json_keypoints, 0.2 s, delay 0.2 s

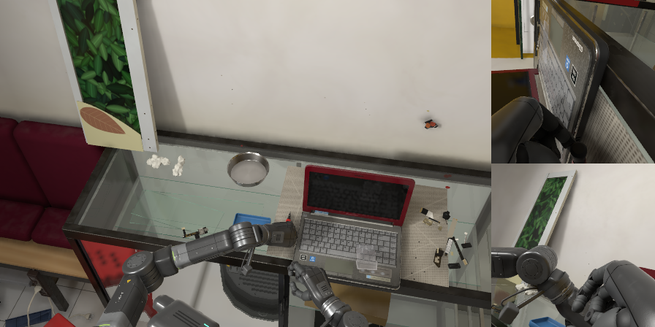R 379 -172 132, 39 72 -57, 62 26 74, 6, tips 17 32 106, 18 62 107, 7 44 75, -10 40 66, -21 39 60. L 586 -128 31, 71 0 -71, 0 100 0, 5, tips 15 -32 124, 15 -60 126, 7 -44 72, -10 -40 63, -21 -39 58. Camera -336 -265 1422, 64 18 -75, 21 -98 -5
{"right": {"points": [332.6, -258.7, 200.8, 371.0, -175.5, 122.3, 387.2, -168.7, 141.7], "thumb": [17.3, 31.7, 106.4], "index": [18.1, 62.1, 107.4], "middle": [6.5, 43.6, 74.6], "ring": [-9.6, 40.5, 65.8], "little": [-21.5, 39.0, 59.6]}, "left": {"points": [500.6, -128.5, 115.4, 585.5, -115.9, 30.6, 585.5, -141.0, 30.6], "thumb": [15.0, -31.9, 124.3], "index": [15.5, -60.2, 125.6], "middle": [6.6, -43.8, 71.5], "ring": [-9.7, -40.2, 63.4], "little": [-20.9, -39.1, 57.7]}}

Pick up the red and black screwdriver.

{"right": {"points": [332.5, -258.9, 200.8, 371.0, -175.7, 122.4, 387.0, -169.0, 141.6], "thumb": [17.3, 31.5, 106.4], "index": [18.1, 62.2, 107.4], "middle": [6.5, 43.6, 74.7], "ring": [-9.6, 40.5, 65.9], "little": [-20.8, 39.0, 58.8]}, "left": {"points": [520.4, -128.2, 168.3, 603.4, -117.5, 81.7, 603.5, -138.9, 81.8], "thumb": [15.0, -34.3, 124.3], "index": [15.7, -58.5, 124.9], "middle": [6.5, -43.6, 71.9], "ring": [-9.8, -41.0, 64.0], "little": [-20.6, -39.1, 57.8]}}
